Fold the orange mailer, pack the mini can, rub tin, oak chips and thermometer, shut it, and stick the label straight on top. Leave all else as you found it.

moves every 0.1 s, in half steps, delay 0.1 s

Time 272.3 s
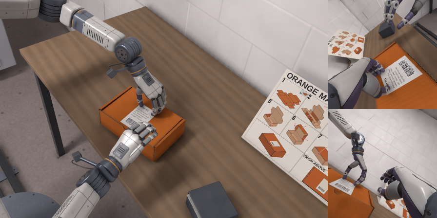C546 R497702414553551568533414539026t515541624i521582626m504580625r488581622l473583609e441668300 L500716458500600500422500563043t516482624i521424625m504424625r488423622l473421609e414652516

Lt497503501
Ri500498500
Ri500498500
L502510504t497503500m499500500
L507510507t497504500
L513510509
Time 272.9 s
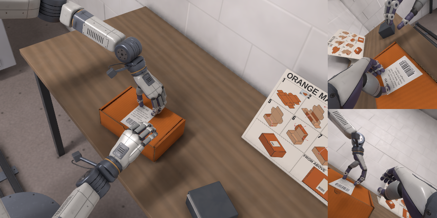C546 R497702414554551568533414539025t515541624i521580626m504580625r488581622l473583609e441668300 L501716458500600500422500563044t515483625i521424625m504424625r488423622l473421609e414652516

L516510512
L517510511t497501499
L517510511t496499499m501499500
L515510511t496498499
Lt497496499
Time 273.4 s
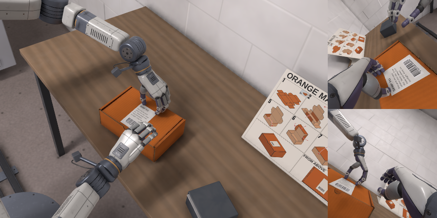C546 R497702414554551568533414539025t515541624i521580626m504580625r488581622l473583609e441668300 L504716460500600500422500563048t515487624i521424625m504425625r488423622l473421609e415653513

Lt498496500
Lt501494500i500502500m499500500
Lt502487499i499505500m500502500
L500508503t502482497i499508499m500504499
L494498503t501484498m500503500
